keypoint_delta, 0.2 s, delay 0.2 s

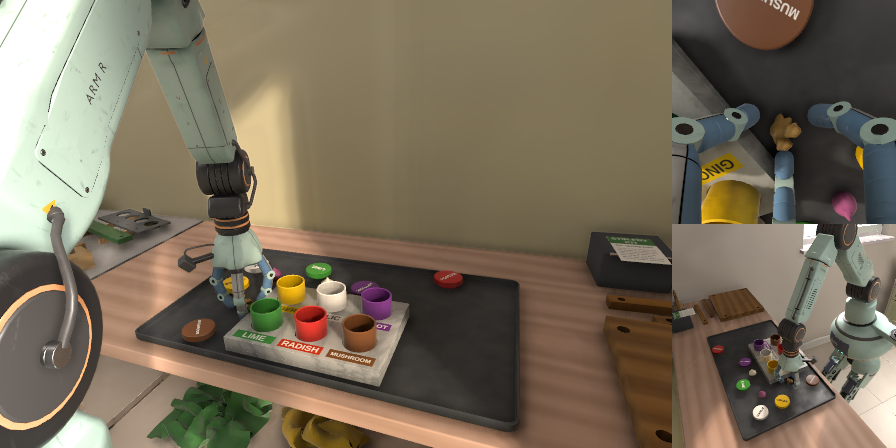R -190 404 679, 0 100 1, -14 -1 99, 47, tips 0 -32 147, 27 16 146, -27 16 147. Base. Camera 1267, -2 35 94, 100 5 0

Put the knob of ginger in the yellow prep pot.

R500500500499500510502501489t500506500i496498500m504497500 B500500500
